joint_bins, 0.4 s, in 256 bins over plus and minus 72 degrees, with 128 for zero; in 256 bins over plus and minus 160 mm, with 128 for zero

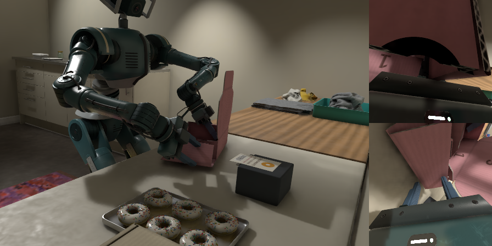R joints 53 51 -51 59 118 -67 -14, 590 -326 850, 34 72 -60, -17 68 72, 53. L joints 80 5 -104 88 41 -82 109, 529 -27 825, 63 11 -77, -25 97 -6, 9. Torso joints 346. Base. Camera 982 -1088 1157, -48 84 -24, 86 50 5

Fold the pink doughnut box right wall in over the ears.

127 129 129 133 128 130 132 113 128 128 128 128 128 128 128 15 128 128 128 128
